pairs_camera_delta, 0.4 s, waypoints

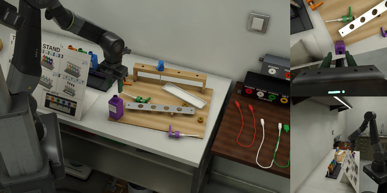R -128 -39 1643, -1 73 68, 84 38 -40, 44. Base. Camera 2095, 1 -74 -67

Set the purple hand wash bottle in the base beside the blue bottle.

position x=+0 y=+8 z=-9 rotation rx=-0.3 ry=+0.0 rz=-0.1 | base forward=+0 left=+0 turn_left=+0.0
